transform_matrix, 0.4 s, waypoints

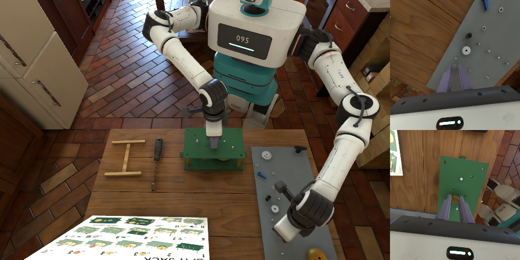R 467 54 131, -2 5 -100, -88 -47 0, 23. L 612 374 46, 0 0 -100, -92 38 0, 19. Base. Camera 844 210 812, -47 -30 -83, -49 87 -3
right matrix: 0.472 -0.881 -0.025 0.467 -0.880 -0.473 0.047 0.054 -0.053 0.000 -0.999 0.131; gripper: 0.023
left matrix: -0.383 -0.924 0.001 0.612 -0.924 0.383 0.000 0.374 -0.001 0.000 -1.000 0.046; gripper: 0.019
base: 0.000 0.000 0.000

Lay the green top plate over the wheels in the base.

right matrix: 0.473 -0.881 -0.026 0.467 -0.880 -0.473 0.046 0.054 -0.053 0.001 -0.999 0.123; gripper: 0.000
left matrix: -0.383 -0.924 0.001 0.612 -0.924 0.383 0.000 0.374 -0.001 -0.001 -1.000 0.046
